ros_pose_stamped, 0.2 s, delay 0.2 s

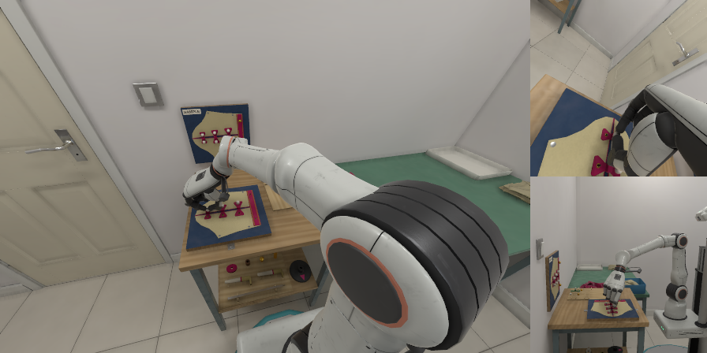R 526 236 55, 16 -6 -98, 28 96 -1, 0, tips 25 52 155, 26 80 157, 9 64 89, -14 61 80, -31 59 73. Base. Head -14 37. Camera 25 137 553, 78 -19 -60, -24 -97 0
pose: {position: {x: 0.5256, y: 0.2357, z: 0.0553}, orientation: {x: 0.142, y: 0.986, z: -0.020, w: 0.086}}
gripper: {position: 0.0000}
thumb: {thumb_x: 0.0246, thumb_y: 0.0524, thumb_z: 0.1553}
index: {index_x: 0.0258, index_y: 0.0798, index_z: 0.1572}
middle: {middle_x: 0.0094, middle_y: 0.0641, middle_z: 0.0894}
ring: {ring_x: -0.0141, ring_y: 0.0605, ring_z: 0.0799}
little: {little_x: -0.0312, little_y: 0.0592, little_z: 0.0729}
base: {forward: 0.0000, left: 0.0000, turn_left: 0.000}
head: {pan: -0.238, tilt: 0.638}

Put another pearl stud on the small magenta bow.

pose: {position: {x: 0.5226, y: 0.2455, z: 0.0405}, orientation: {x: 0.142, y: 0.986, z: -0.012, w: 0.086}}
gripper: {position: 0.0004}
thumb: {thumb_x: 0.0265, thumb_y: 0.0651, thumb_z: 0.1490}
index: {index_x: 0.0278, index_y: 0.0686, index_z: 0.1510}
middle: {middle_x: 0.0094, middle_y: 0.0642, middle_z: 0.0893}
ring: {ring_x: -0.0142, ring_y: 0.0606, ring_z: 0.0799}
little: {little_x: -0.0303, little_y: 0.0587, little_z: 0.0735}
base: {forward: 0.0000, left: 0.0001, turn_left: 0.000}
